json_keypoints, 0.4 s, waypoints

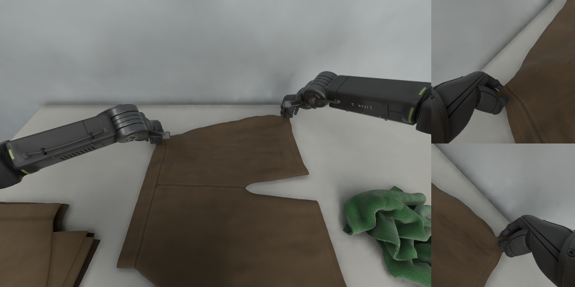R 661 -250 838, 0 1 -100, 99 10 0, 0, tips 15 41 101, 18 51 105, 4 48 105, -10 44 103, -23 45 92. L 547 184 826, 0 0 -100, -100 -1 0, 0, tips 17 -42 100, 19 -54 106, 3 -48 105, -10 -45 103, -23 -46 92. Base. Head 0 49. Camera 133 0 1299, 66 0 -75, 0 -100 0
{"right": {"points": [660.6, -250.1, 957.7, 651.0, -250.5, 837.6, 670.9, -248.5, 837.7], "thumb": [14.6, 41.2, 101.2], "index": [18.0, 50.8, 105.4], "middle": [4.4, 48.2, 104.8], "ring": [-10.2, 44.0, 102.5], "little": [-23.2, 44.9, 91.7]}, "left": {"points": [547.7, 183.9, 945.8, 537.4, 183.7, 825.8, 557.4, 183.9, 825.8], "thumb": [16.7, -41.5, 100.3], "index": [19.0, -54.4, 106.0], "middle": [3.3, -47.7, 104.6], "ring": [-10.1, -44.6, 102.5], "little": [-23.1, -46.0, 91.5]}, "base": [0.0, 0.0, 0.000], "head": [0.000, 0.850]}

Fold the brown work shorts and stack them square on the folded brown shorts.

{"right": {"points": [635.7, -250.6, 1026.2, 628.8, -250.8, 906.0, 648.7, -249.2, 906.5], "thumb": [19.0, 70.4, 80.2], "index": [16.5, 28.2, 94.8], "middle": [4.3, 36.7, 99.0], "ring": [-10.2, 43.5, 102.5], "little": [-23.1, 44.9, 91.7]}, "left": {"points": [536.9, 183.4, 981.9, 526.7, 183.4, 861.9, 546.7, 183.4, 861.9], "thumb": [18.7, -68.9, 81.3], "index": [16.1, -27.8, 94.3], "middle": [4.3, -37.7, 99.6], "ring": [-10.1, -44.1, 102.5], "little": [-23.0, -45.9, 91.5]}, "base": [-0.2, -0.1, 0.000]}
